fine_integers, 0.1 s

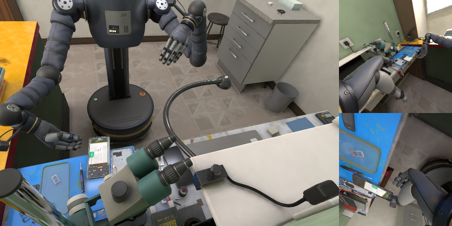R 662 -246 783, 26 96 -11, -2 -10 -99, 31, tips 15 24 125, 21 70 125, 4 70 125, -12 71 122, -28 73 109. L 480 131 1005, 9 -42 -90, -81 50 -32, 96, tips 15 12 123, 21 -106 124, 4 -106 125, -13 -107 122, -28 -104 102. Camera 1109 -124 1427, -59 31 -74, 31 94 14
66211,-24595,78276,-16677,2168,-2015,3107,1538,2387,12451,2101,7003,12522,429,6985,12526,-1248,7089,12188,-2761,7260,10896,47960,13095,100516,13752,-26109,6496,9600,1503,1198,12309,2112,-10565,12424,396,-10619,12530,-1256,-10691,12154,-2814,-10437,10222

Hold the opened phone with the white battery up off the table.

66406,-24064,78255,-16688,2154,-2023,2619,1538,2787,12451,2101,6703,12522,429,6685,12526,-1248,6689,12188,-2761,6960,10896,47955,13095,100515,13750,-26109,6499,9600,1502,1195,12310,2112,-10563,12425,396,-10616,12531,-1257,-10692,12153,-2815,-10436,10223
